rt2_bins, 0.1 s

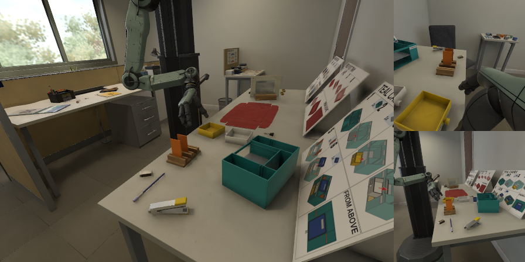R 132 286 839, 8 50 -87, 99 -15 0, 115, tips 20 -13 148, 31 126 149, 8 125 150, -13 48 80. Base. Camera 820 756 1154, -75 -52 -41, -55 84 -7

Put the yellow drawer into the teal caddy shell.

0 127 138 127 128 128 126 0 128 128 128 128 128 128 128 128 128 128 128 128 128 128 128
